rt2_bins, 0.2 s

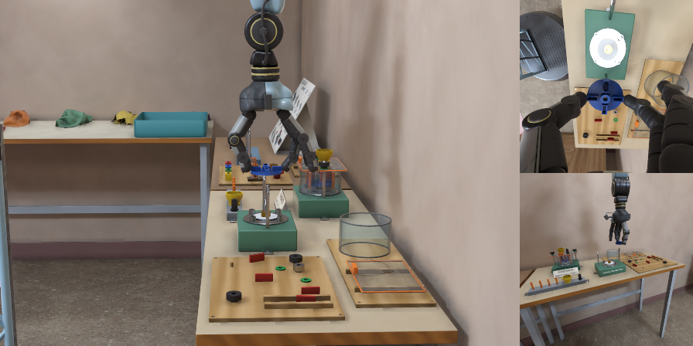R 507 -179 192, 2 -1 -100, 97 -25 2, 62, tips 0 -46 176, 30 95 176, 0 40 178, -30 94 176. Camera 5 -1648 484, 31 93 -20, 95 -31 0

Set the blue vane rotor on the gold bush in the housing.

0 139 164 117 128 128 127 175 128 128 128 128 128 128 128 128 128 128 128 128
